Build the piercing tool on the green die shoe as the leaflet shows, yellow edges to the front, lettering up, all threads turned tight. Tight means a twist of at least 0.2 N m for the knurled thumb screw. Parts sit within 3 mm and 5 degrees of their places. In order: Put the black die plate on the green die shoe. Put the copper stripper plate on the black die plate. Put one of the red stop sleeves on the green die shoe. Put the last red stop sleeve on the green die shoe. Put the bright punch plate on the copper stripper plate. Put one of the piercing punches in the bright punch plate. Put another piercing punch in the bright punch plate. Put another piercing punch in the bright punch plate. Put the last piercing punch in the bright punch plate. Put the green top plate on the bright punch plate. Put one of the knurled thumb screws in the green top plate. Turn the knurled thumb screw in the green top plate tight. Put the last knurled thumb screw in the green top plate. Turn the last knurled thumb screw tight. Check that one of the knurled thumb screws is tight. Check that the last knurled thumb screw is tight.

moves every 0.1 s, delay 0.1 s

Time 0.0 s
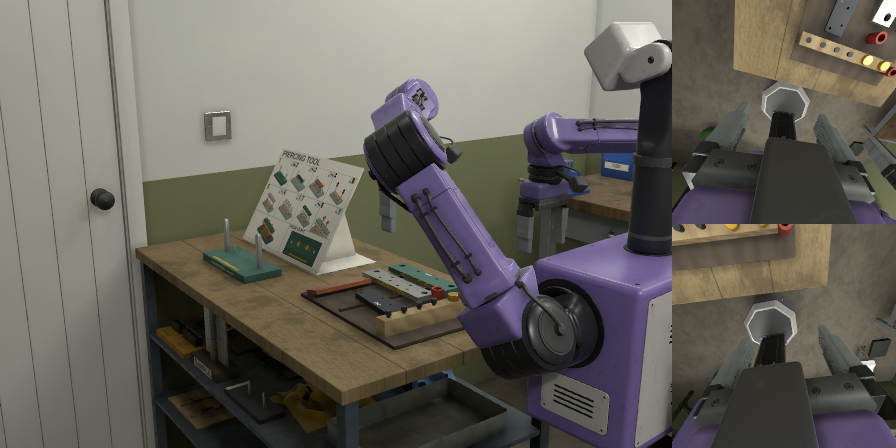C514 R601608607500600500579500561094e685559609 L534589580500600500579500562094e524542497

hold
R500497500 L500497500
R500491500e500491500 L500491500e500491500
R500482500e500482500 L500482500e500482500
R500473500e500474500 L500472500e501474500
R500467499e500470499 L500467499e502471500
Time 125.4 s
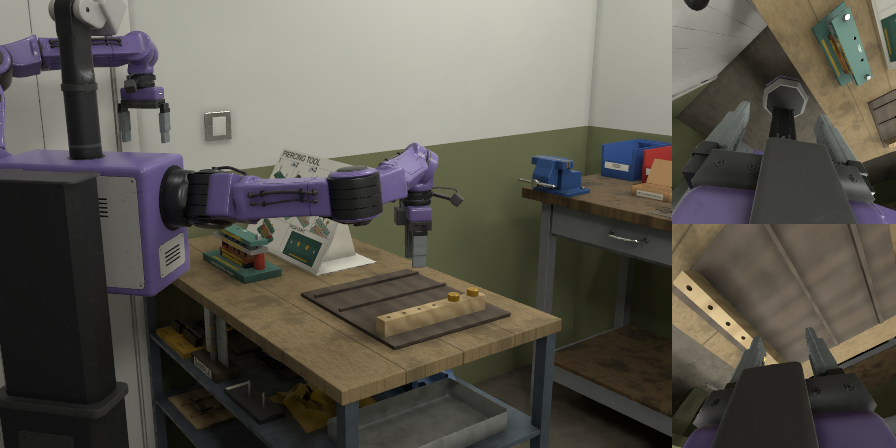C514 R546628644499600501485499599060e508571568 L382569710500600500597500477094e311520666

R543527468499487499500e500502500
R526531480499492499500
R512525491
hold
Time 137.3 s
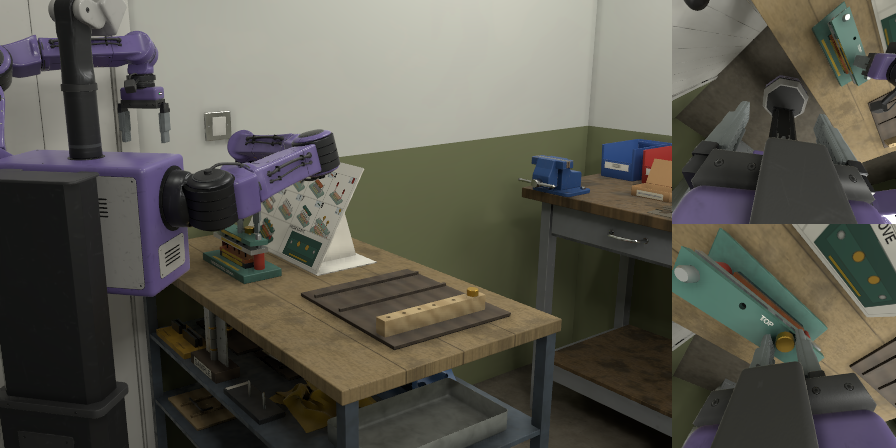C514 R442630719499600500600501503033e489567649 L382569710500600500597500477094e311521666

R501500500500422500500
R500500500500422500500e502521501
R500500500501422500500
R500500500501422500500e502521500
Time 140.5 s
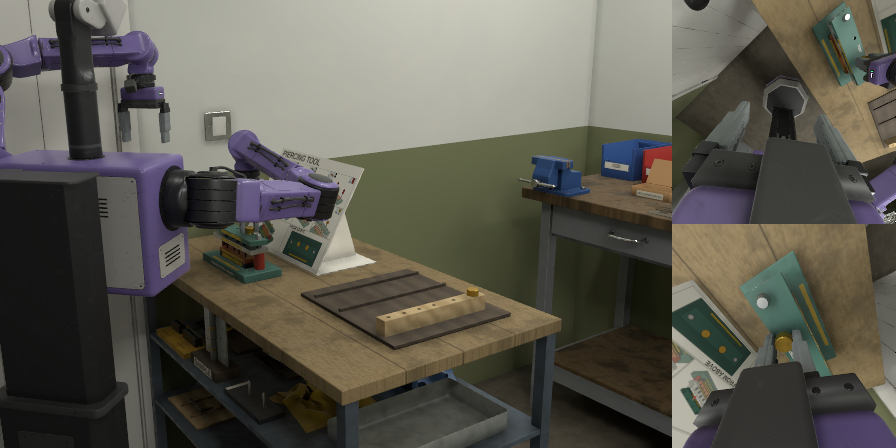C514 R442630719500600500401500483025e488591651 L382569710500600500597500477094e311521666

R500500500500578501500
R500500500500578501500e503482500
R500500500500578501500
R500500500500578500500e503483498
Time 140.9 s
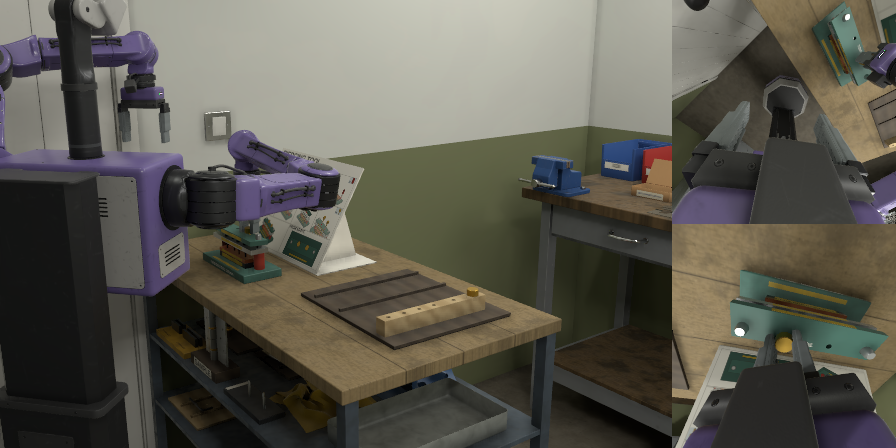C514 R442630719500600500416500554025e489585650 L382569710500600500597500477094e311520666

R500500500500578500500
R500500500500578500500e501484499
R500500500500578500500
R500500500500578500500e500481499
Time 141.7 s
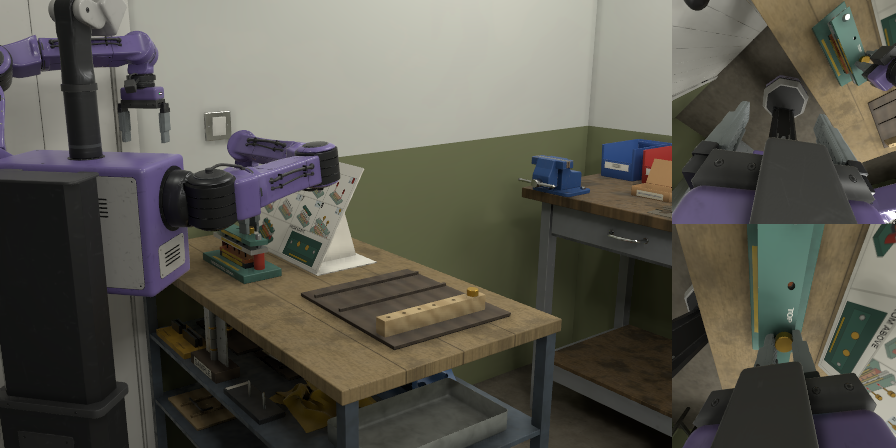C514 R442630719500600500563500578025e490573650 L382569710500600500597500477094e311521666

R500500500500578500500
R500500500500578500500e497483499
R500500500500578500500
R500500500500578500500e495481499
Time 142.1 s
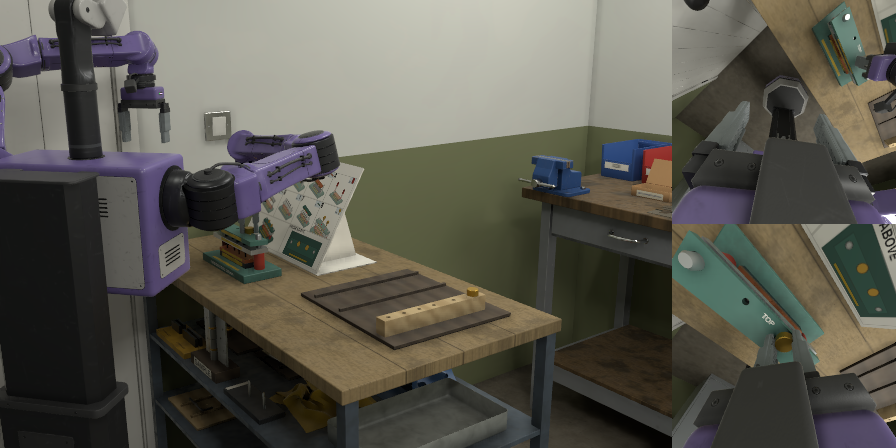C514 R442630719500600500600500505025e489567650 L382569710500600500597500477094e311521666

R500500500500578500500
R500500500500574500500e494481499
R500500500500555500500
hold
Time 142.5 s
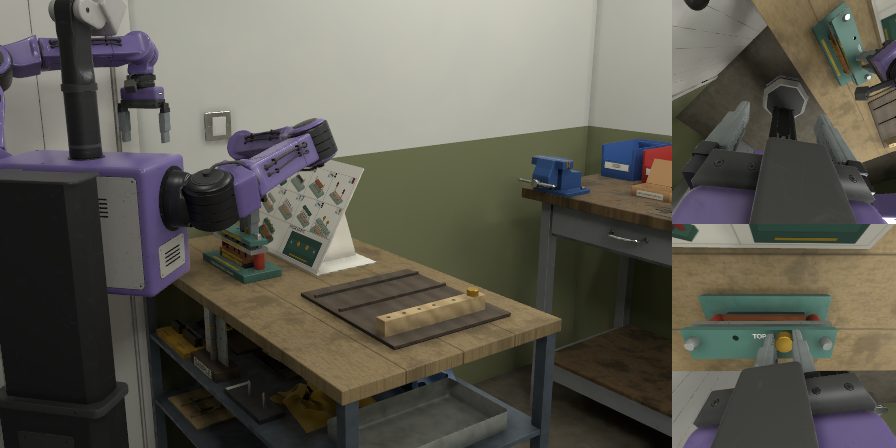C514 R442630719500600500564500423025e487561649 L382569710500600500597500477094e311521666

hold
hold
hold
hold
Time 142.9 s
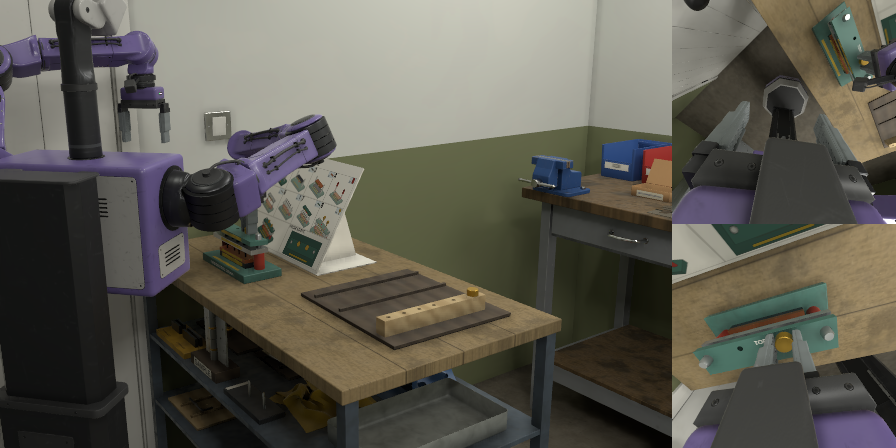C514 R442630719500600500548500412025e487559649 L382569710500600500597500477094e311521666

R500500500500476500510
R500500500500451500508e505515501
R500500500500430500500
R500500500500422500500e507523501
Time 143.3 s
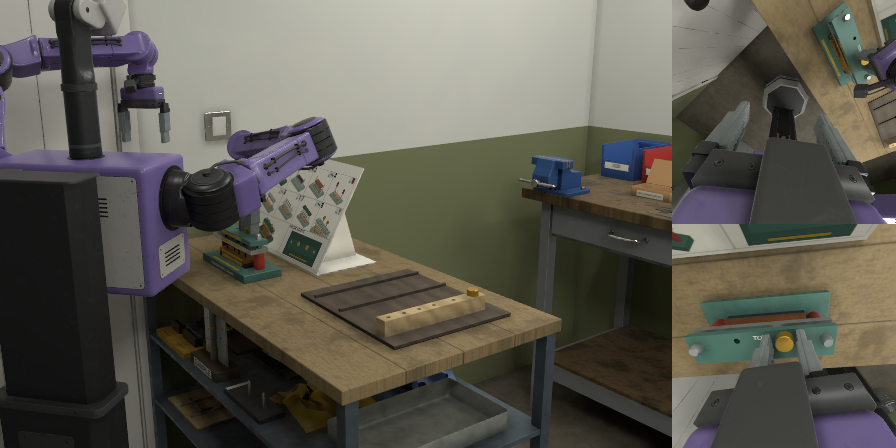C514 R442630719500600500564500423035e487560649 L382569710500600500597500477094e311521666

R500500500500419500500
R500500500501418500500e505521501
R500500500501417500500e505521500
R501500500501417499500e503523502
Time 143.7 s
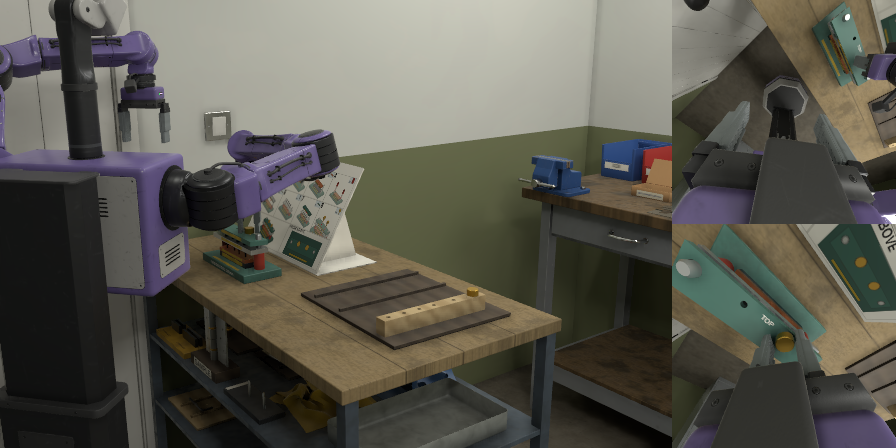C514 R442630719500600500600500509033e489567650 L382569710500600500597500477094e311521666

R500500500500417499500
R501500500500417499500e501522502
R500500500500418499500
R500500500500418500500e500521502
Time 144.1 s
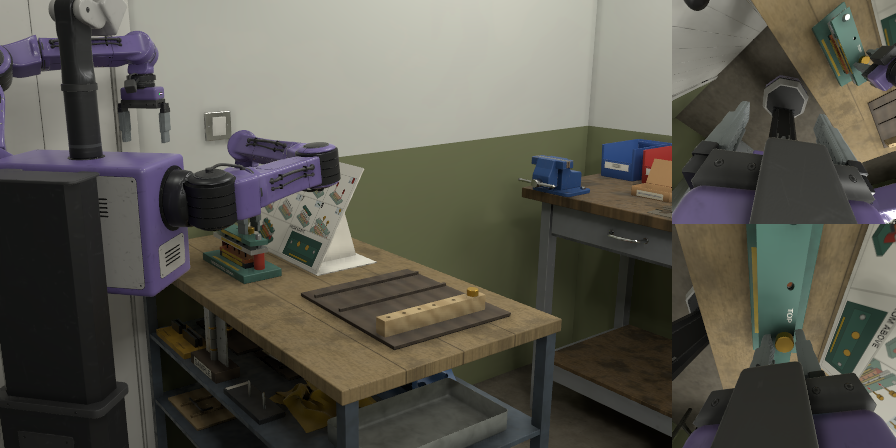C514 R442630719500600500555500583033e490573650 L382569710500600500597500477094e311521666

R500500500500418500500
R500500500500417500500e499521501
R500500500500417500500
R500500500500417500500e497522502
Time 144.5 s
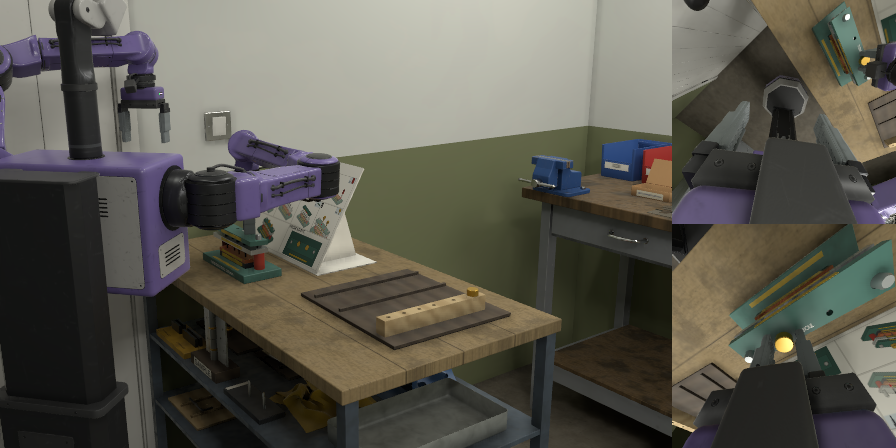C514 R442630719500600500470500595033e490580650 L382569710500600500597500477094e311521666

R500500500501418500500
R500500500501418500500e497522500
R500500500501417500500
R500500500500417499500e495522500
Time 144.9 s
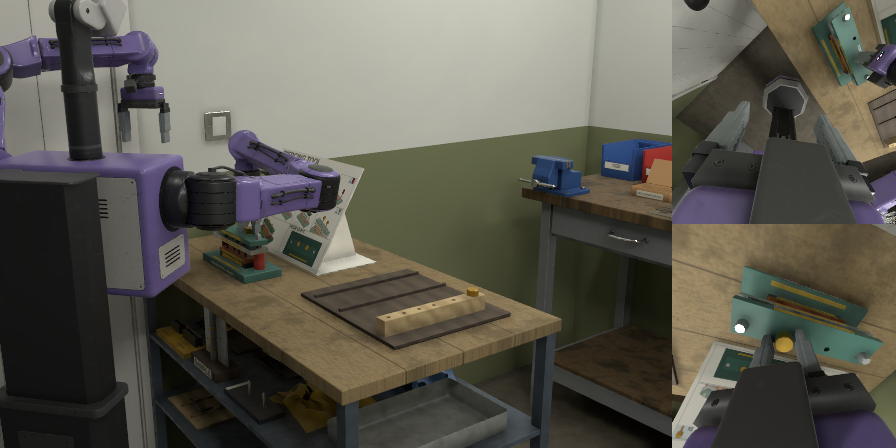C514 R442630719500600500412500547033e489586650 L382569710500600500597500477094e311521666

R501501500500417499500
R500500500500418499500e493523501
R500500500500418500500
R500500500500422500500e492522500
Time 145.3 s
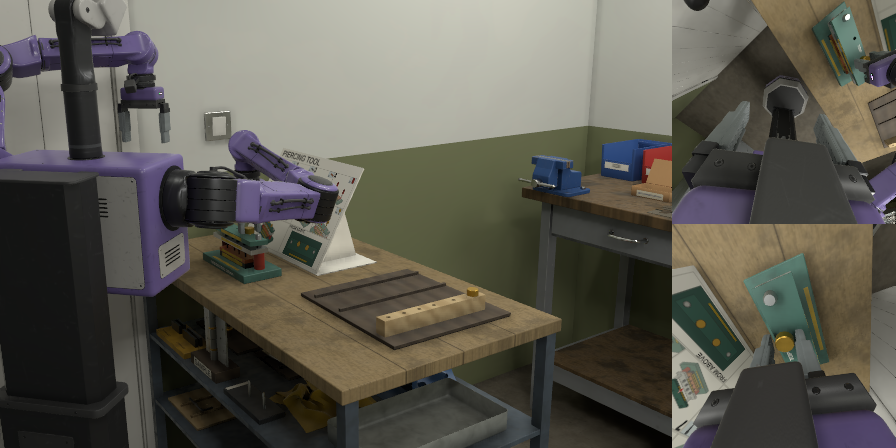C514 R442630719500600500413500450033e488592651 L382569710500600500597500477094e311521666

R501500500500442500500
R500500500500466500500
hold
hold
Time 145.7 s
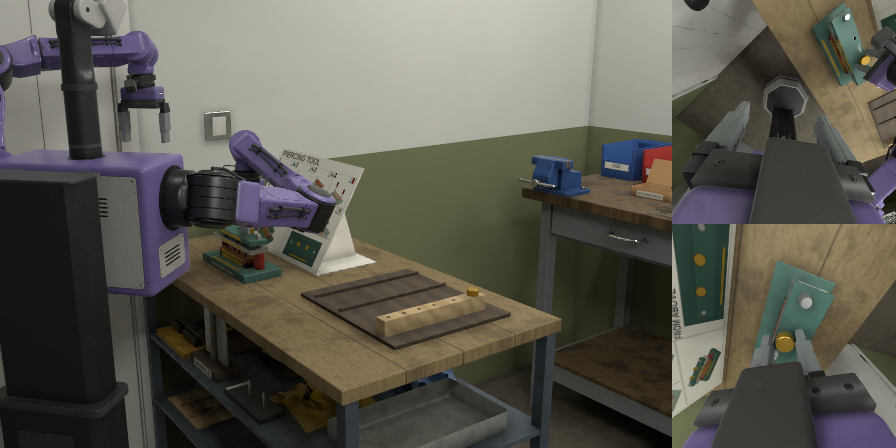C514 R442630719500600500457500410033e486598651 L382569710500600500597500477094e311521666

hold
hold
R500500499500525500467
R500500499500550500500e506488499
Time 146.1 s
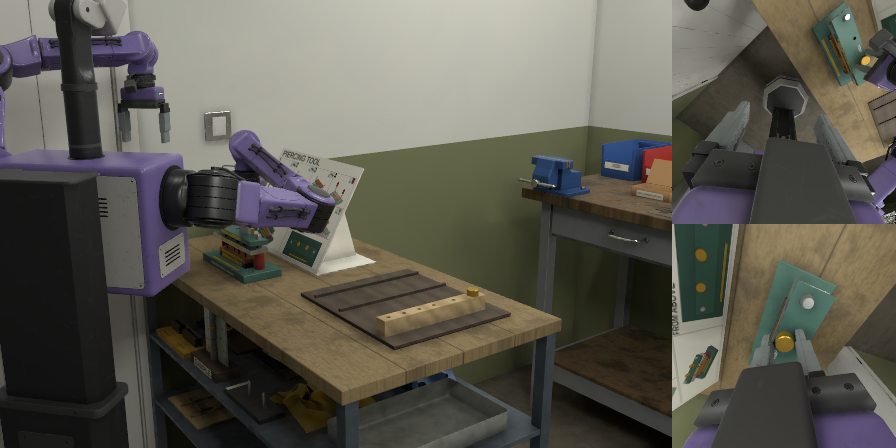C514 R442630719500600500458500409033e485598651 L382569710500600500597500477094e311521666

R500500500500570500500
R500500500500579500500e507481499
R500500500500581500500
R500500500500582500500e506479499
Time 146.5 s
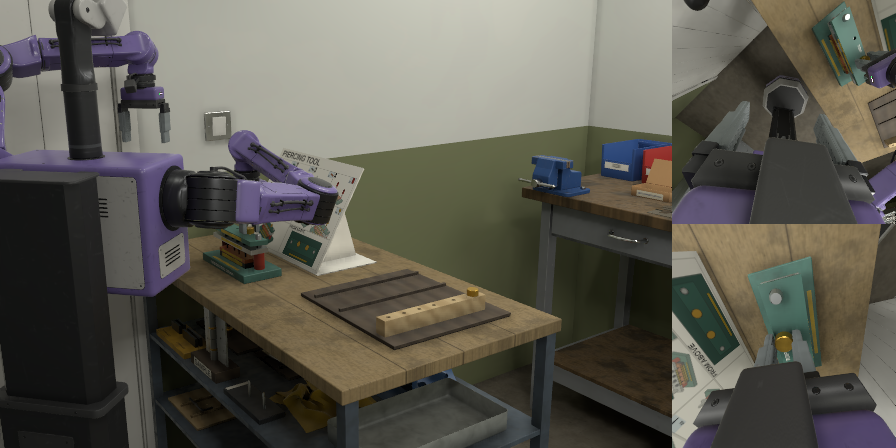C514 R442630719500600500409500458025e487593651 L382569710500600500597500477094e311521666

R500500500500583500500
R500500500500583501500e504481500
R500500500500583501500
R500500500500583501500e503482499
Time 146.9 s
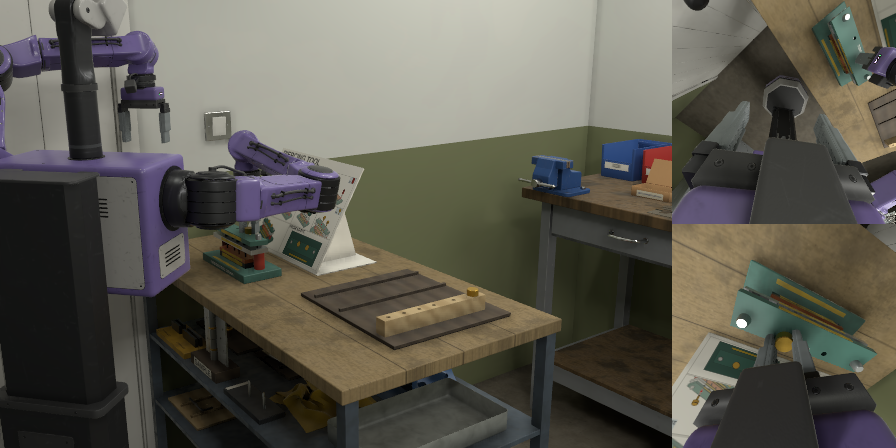C514 R442630719500600500406500534025e489586650 L382569710500600500597500477094e311521666

R500500500500583500500
R500500500500583500500e501482499
R499500500500582500500
R499500500500582500500e501482498
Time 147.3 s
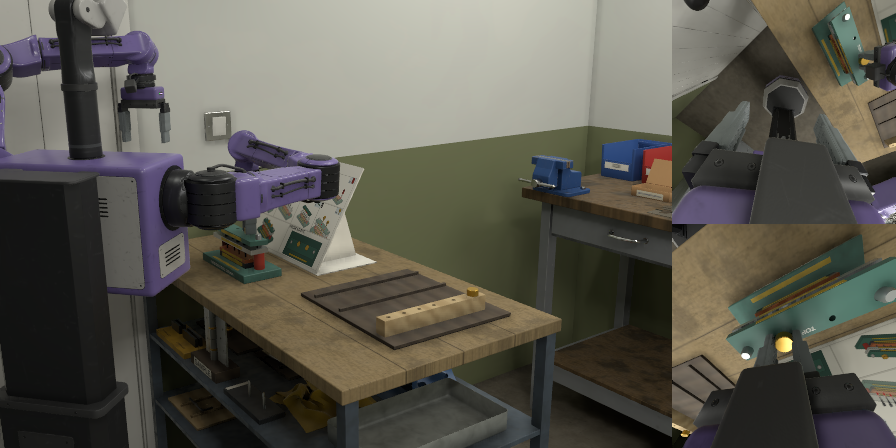C514 R443630719500600500479500598025e490580650 L382569710500600500597500477094e311521666

R499500500500583500500
R499500500500583500500e500482498
R499500500500583500500
R499500500500583500500e499482498
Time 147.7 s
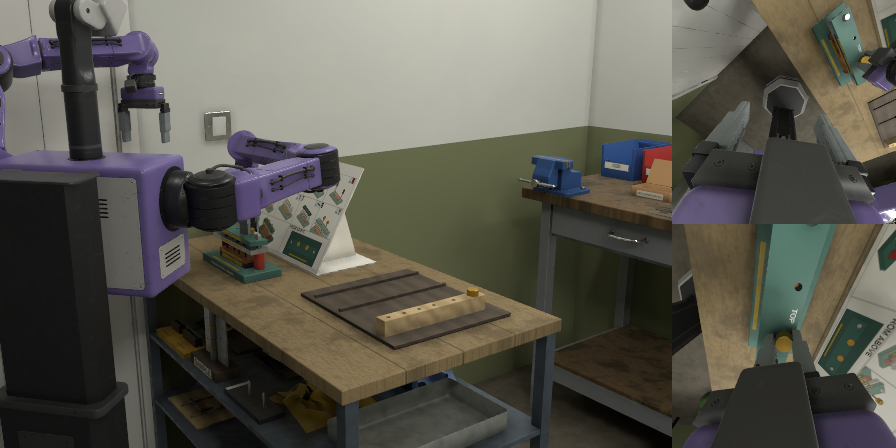C514 R442630719500600500563500578025e490574650 L382569710500600500597500477094e311521666

R500500500500583500500
R500500500500582500500e497481499
R500500501500582500500
R500500501500582500500e495481499
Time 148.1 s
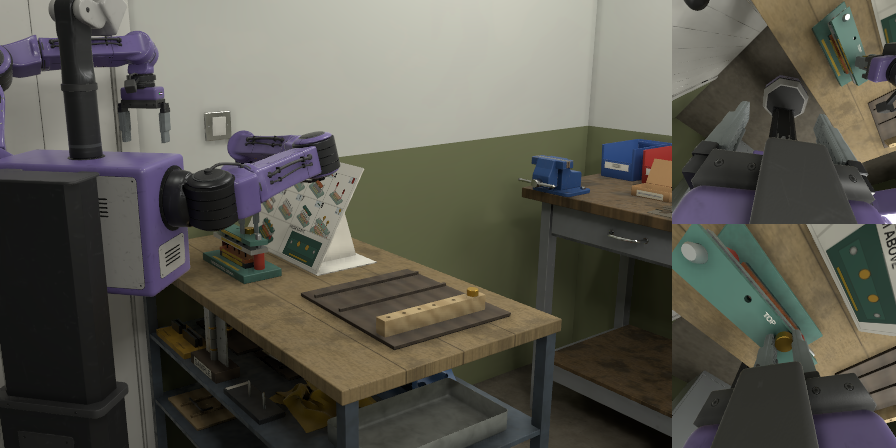C514 R442630719500600500600500500025e489568650 L382569710500600500597500477094e311521666

R500500501500583500500
R500500500500579500500e494481499
R500500500500558500500
R500500500500534500500
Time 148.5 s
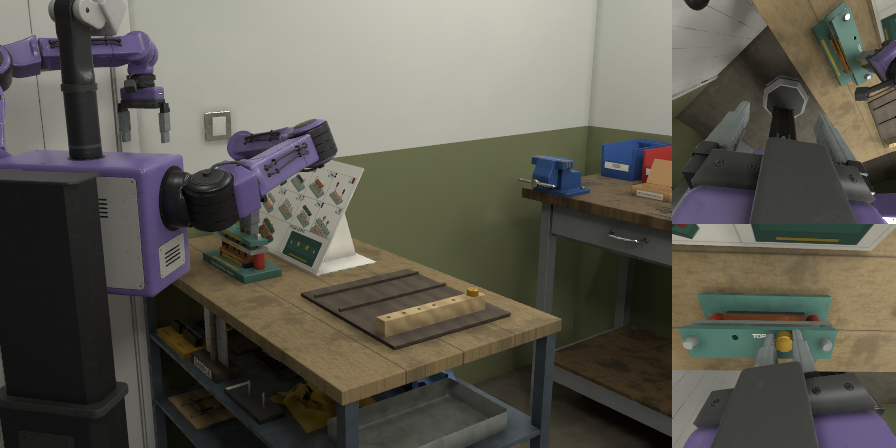C514 R442630719500600500572500430025e487561649 L382569710500600500597500477094e311521666

hold
hold
hold
hold
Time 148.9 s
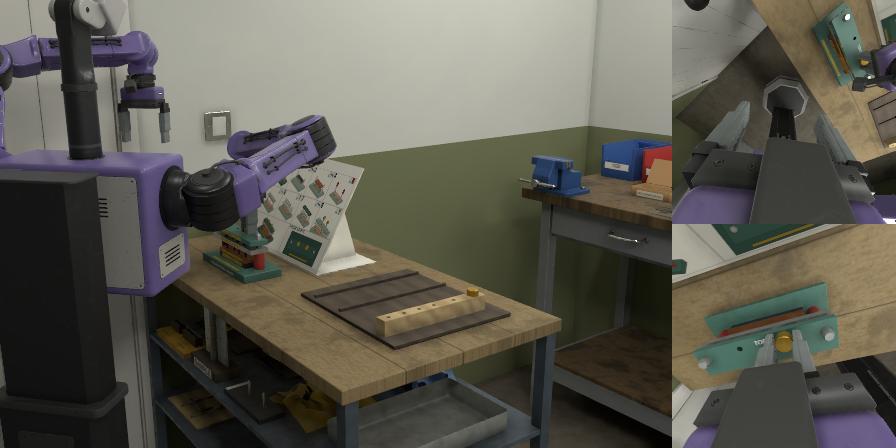C514 R442630719500600500548500412025e487559649 L382569710500600500597500477094e311521666

R500500500500475500510
R500500500500451500508e505513500
R500500500500430500500e507519500
R501500500500422500500e507523501
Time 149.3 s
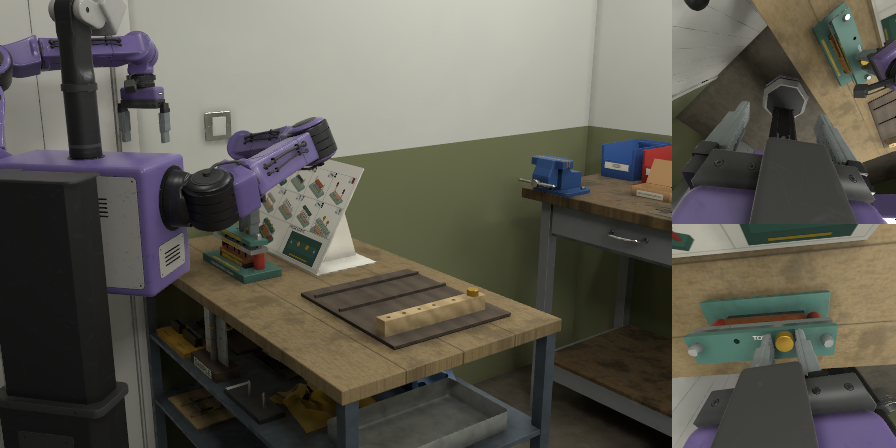C514 R442630719500600500571500430033e487560649 L382569710500600500597500477094e311521666

R500500500500419500500
R500500500500418500500e504522502
R500500500500418499500
R500500500501417499500e504521500
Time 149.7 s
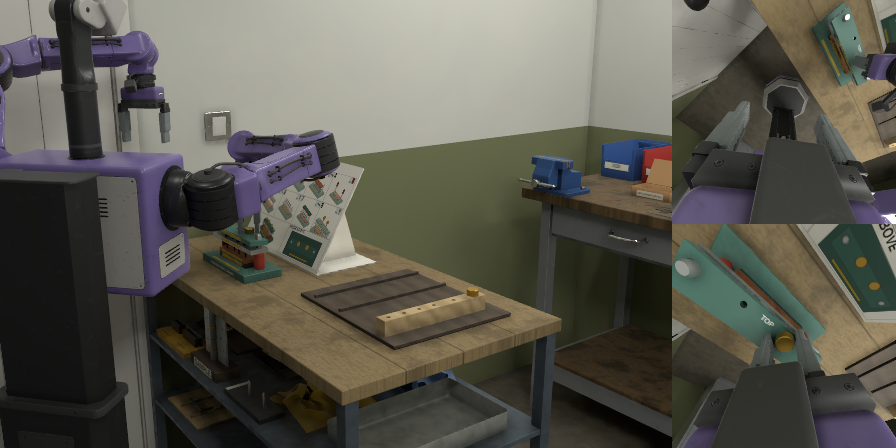C514 R442630719500600500600500509033e489567650 L382569710500600500597500477094e311521666

R500500500501417500500e503523501
R500500500500417500500
R501500500500417500500e502521500
R501500500500418499500
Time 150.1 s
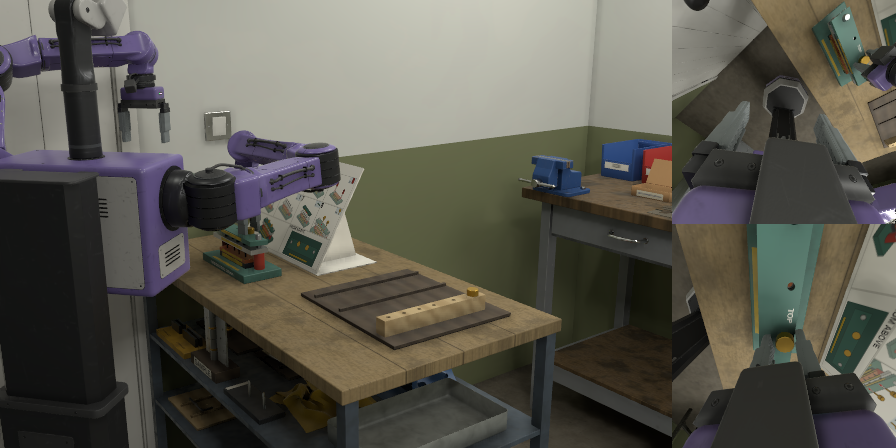C514 R442630719500600500555500583033e490574650 L382569710500600500597500477094e311521666

R500500500500418499500e500521501 Le500500500
R500500500500418499500
R500501500500417500500e499523500
R500501500500417500500
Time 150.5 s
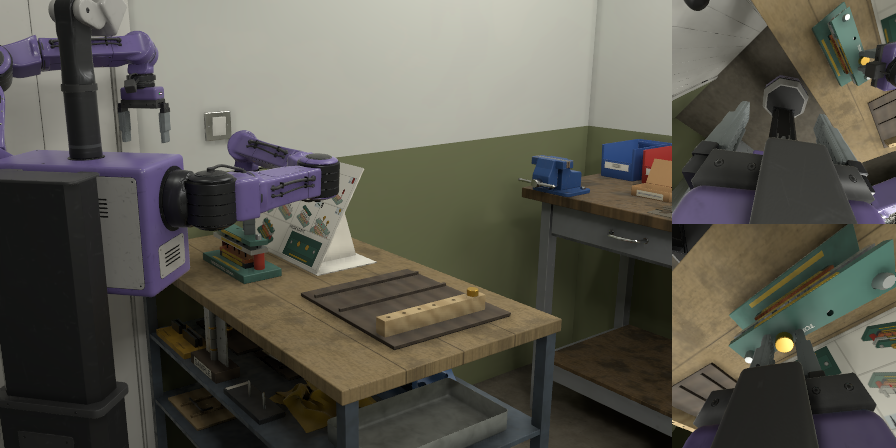C514 R442630719500600500470500595033e490580650 L382569710500600500597500477094e311521666

R500501500500417500500e497522501
R500500500500418500500
R500500500500418500500e496523500
R500500500500418500500
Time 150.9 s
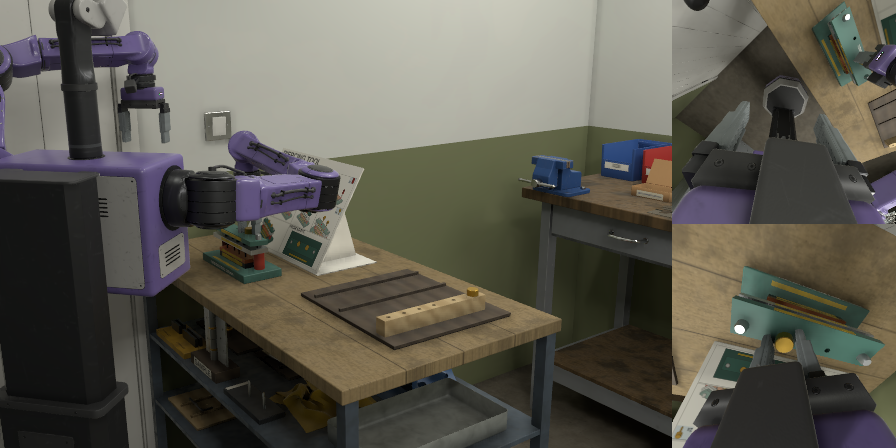C514 R442630719500600500407500536033e489586650 L382569710500600500597500477094e311521666

R500500500500417500500e494521501
R501500500500417500500
R500500500500417500500e493522500
R500500500500421500500
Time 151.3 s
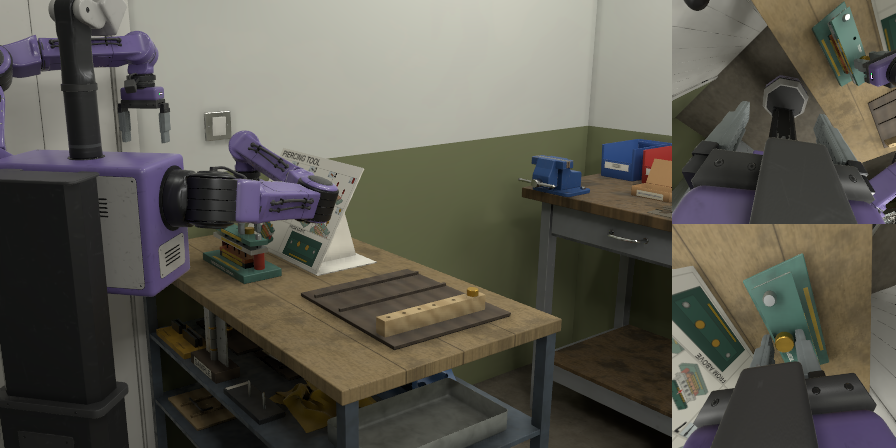C514 R442630719500600500408500460033e488592651 L382569710500600500597500477094e311521666

R500500500500442500500
hold
R500500500500486500500
hold
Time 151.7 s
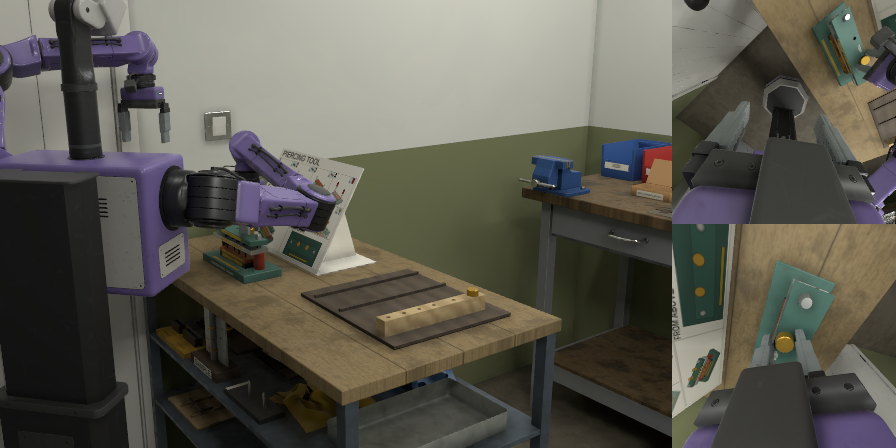C514 R442630719500600500457500410033e486597651 L382569710500600500597500477094e311521666

hold
hold
R500500499500525500467e502497499
R500500499500550500500
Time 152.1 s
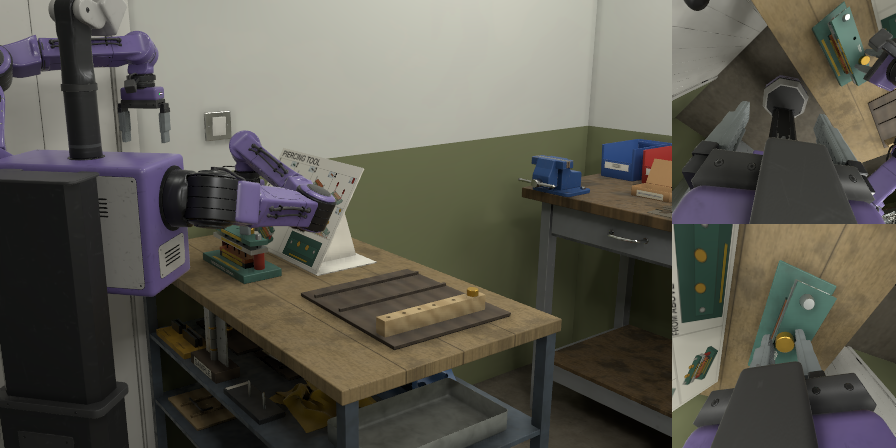C514 R442630719500600500458500409032e486597651 L382569710500600500597500477094e311521666

R500500500500570500500e507483499
R500500500500579500500e507482499
R500500500500582500500
R500500500500582500500e506481499
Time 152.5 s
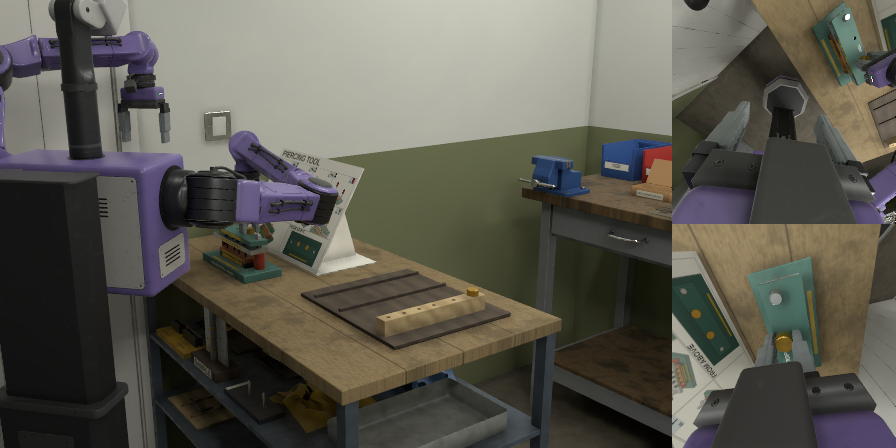C514 R442630719500600500409500458025e487593651 L382569710500600500597500477094e311521666

R500500500500583500500
R500500500500583500500e505481498
R500500500500583500500
R500500500500583500500e503481499
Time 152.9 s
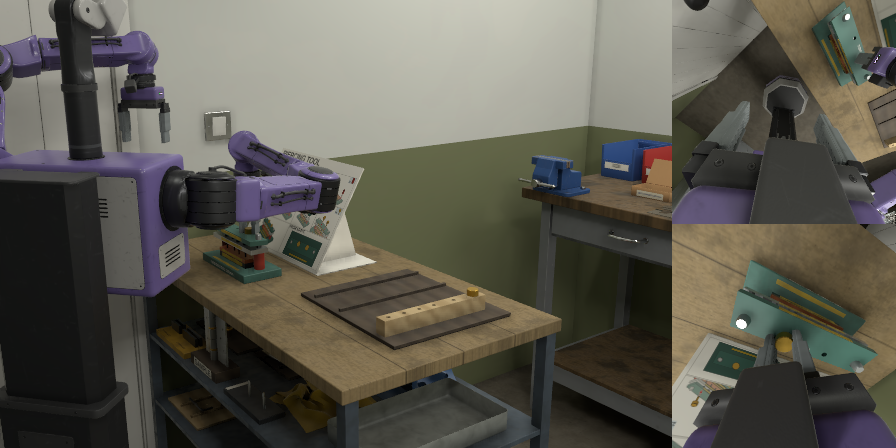C514 R442630719500600500411500545025e489587650 L382569710500600500597500477094e311521666

R500500500500582500500
R500500500500582500500e502482500
R500500500500583500500
R500500500500583500500e501480498
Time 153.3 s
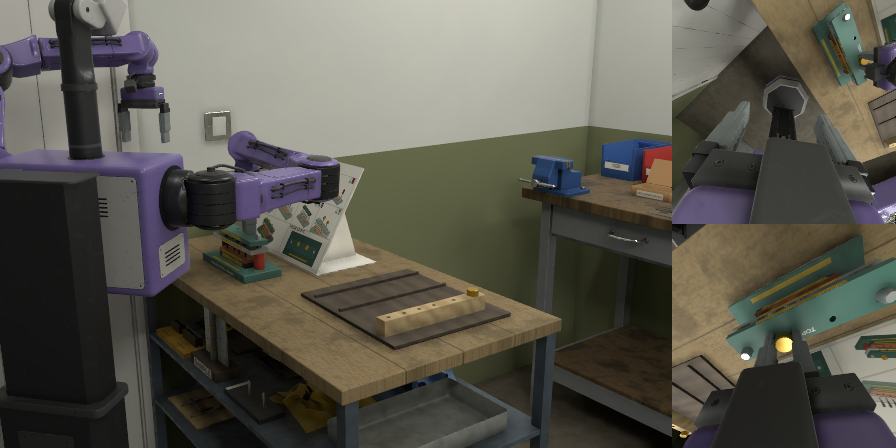C514 R442630719500600500478500598025e490581650 L382569710500600500597500477094e311521666

R500500500500583500500
R500500500500583500500e500481498
R500500500500583500500
R500500500500583501500e498483500
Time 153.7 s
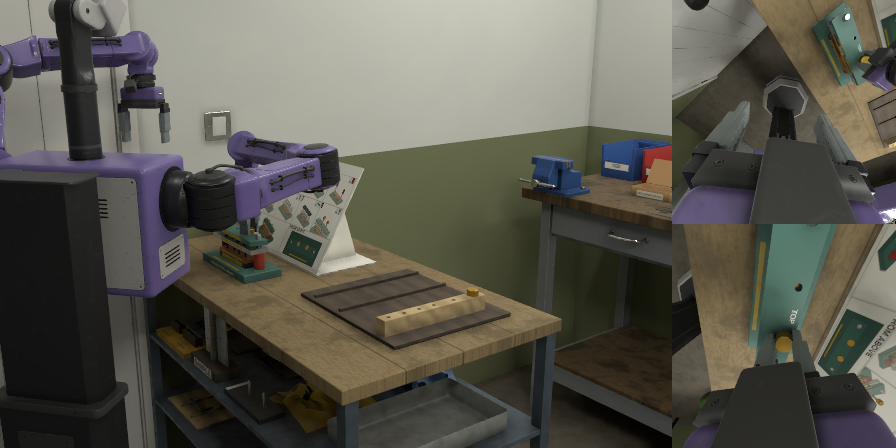C514 R442630719500600500554500584025e490574650 L382569710500600500597500477094e311521666

R500500500500582500500
R500500500500582500500e497482499
R500500500500583500500
R500500500500583500500e495480499
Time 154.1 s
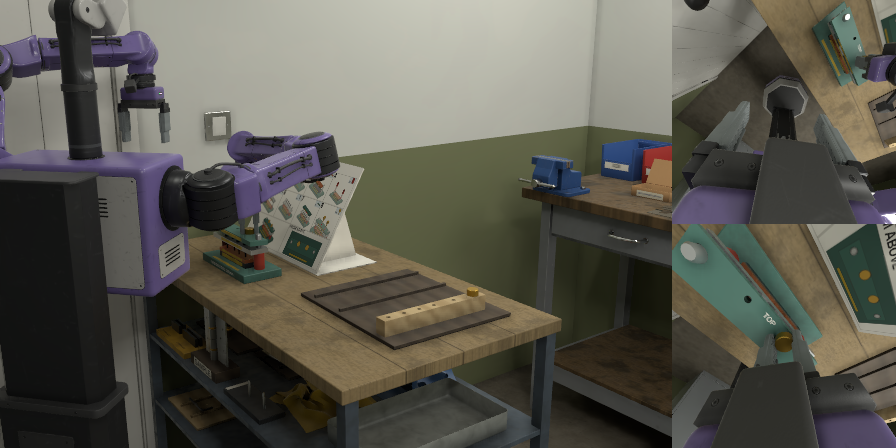C514 R442630719500600500599500512025e489568650 L382569710500600500597500477094e311521666

R500500500500583500500
R500500500500579500500e494481499
R500500500500558500500
R500500500500534500500
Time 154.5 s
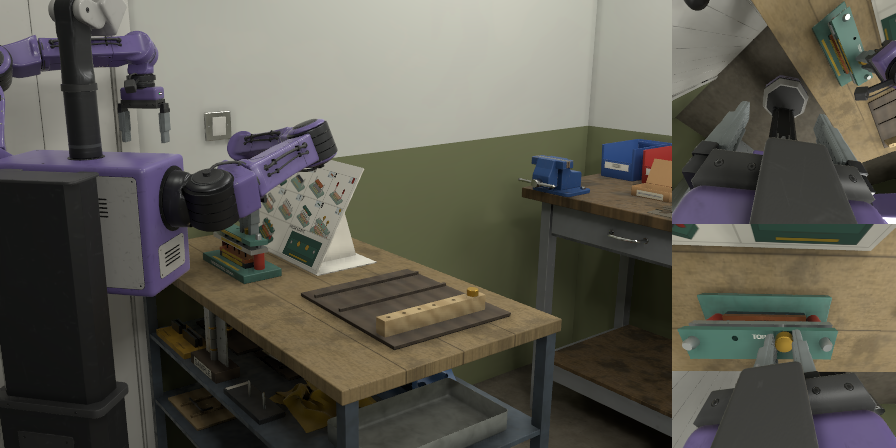C514 R442630719500600500564500423025e487561649 L382569710500600500597500477094e311521666

hold
hold
hold
hold
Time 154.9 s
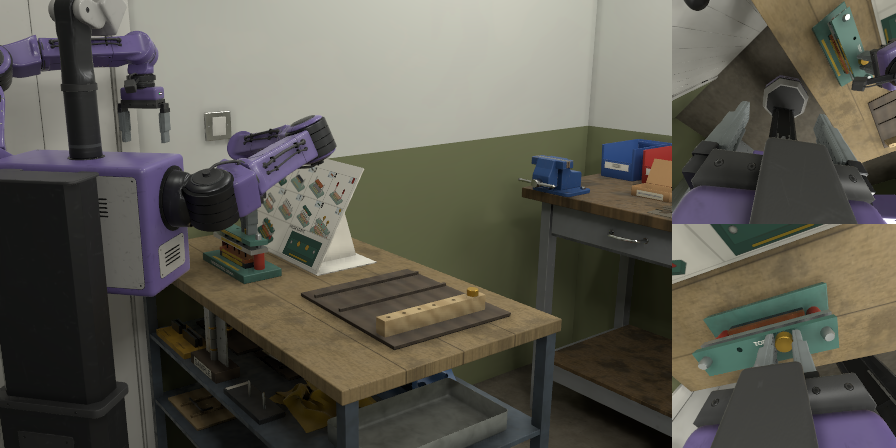C514 R442630719500600500548500412025e487559649 L382569710500600500597500477094e311521666

R500500500500476500510
R500500500500453500508e505513500
R500500500500433500500
R500500500500426500500e507521500
